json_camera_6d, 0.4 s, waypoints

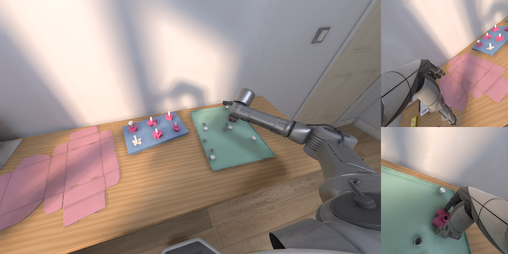R 263 -66 887, 0 71 70, 23 -68 69, 26, tips 13 18 134, 16 73 136, 7 47 80, -11 43 71. L -567 119 265, 0 71 70, 26 68 -69, 104, tips 9 10 133, 25 -112 135, 7 -113 135, -11 -113 131. Base. Head -15 44. Camera 596, 0 -71 -70
{"right": {"position": [0.263, -0.066, 0.887], "rotation": [-0.973, -0.160, 0.164, 0.229, -0.683, 0.694], "gripper": 0.026, "thumb": [0.013, 0.018, 0.134], "index": [0.016, 0.073, 0.136], "middle": [0.007, 0.047, 0.080], "ring": [-0.011, 0.043, 0.071]}, "left": {"position": [-0.567, 0.119, 0.265], "rotation": [0.967, -0.180, 0.183, 0.256, 0.676, -0.691], "gripper": 0.104, "thumb": [0.009, 0.010, 0.133], "index": [0.025, -0.112, 0.135], "middle": [0.007, -0.113, 0.135], "ring": [-0.011, -0.113, 0.131]}, "base": [0.000, 0.000, 0.000], "head": [-0.259, 0.774]}

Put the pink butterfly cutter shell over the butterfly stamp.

{"right": {"position": [0.263, -0.068, 0.886], "rotation": [-0.973, -0.160, 0.164, 0.230, -0.682, 0.694], "gripper": 0.009, "thumb": [0.014, 0.033, 0.132], "index": [0.018, 0.060, 0.133], "middle": [0.007, 0.047, 0.075], "ring": [-0.011, 0.044, 0.066]}, "left": {"position": [-0.567, 0.118, 0.265], "rotation": [0.967, -0.180, 0.183, 0.256, 0.677, -0.690], "gripper": 0.104, "thumb": [0.009, 0.010, 0.133], "index": [0.025, -0.112, 0.135], "middle": [0.007, -0.113, 0.135], "ring": [-0.011, -0.113, 0.131]}, "base": [0.000, 0.000, 0.000], "head": [-0.259, 0.774]}
